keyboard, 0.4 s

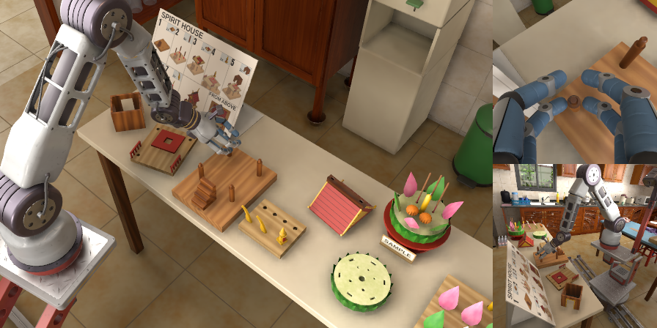R -37 1102 1000, 70 71 13, 17 1 -99, 16, tips 18 -16 146, 18 15 146, -18 17 146, -18 -18 146. Base. Camera 1997, 0 77 64, 100 -1 0

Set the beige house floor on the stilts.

> a1 r10 z8
